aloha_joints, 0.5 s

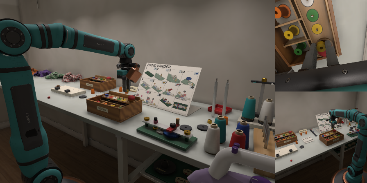R joints -14 -7 109 0 78 86, 562 121 942, 0 -1 -100, 95 30 0, 19. Base. Camera 62 -814 1220, 51 82 -26, 85 -53 -1
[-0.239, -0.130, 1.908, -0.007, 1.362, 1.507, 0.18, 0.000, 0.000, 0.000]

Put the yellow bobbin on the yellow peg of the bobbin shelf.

[-0.281, -0.139, 1.938, 0.001, 1.343, 1.491, 0.00, 0.000, 0.000, 0.000]
